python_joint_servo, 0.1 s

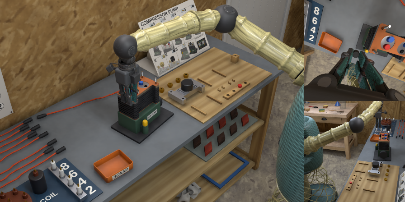R joints 113 7 84 75 -68 -93 -102, 765 183 249, 0 -1 -100, -18 -98 1, 18. Torso joints 503. Camera 92 1217 1197, 38 -69 -62, -88 -48 -1
arm.servo_j([1.964, 0.115, 1.461, 1.310, -1.178, -1.624, -1.783])
arm.gripper.move(0.018)
torso.move(0.503)

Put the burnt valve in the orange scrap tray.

arm.servo_j([1.927, 0.044, 1.442, 1.275, -1.203, -1.575, -1.757])
arm.gripper.move(0.000)
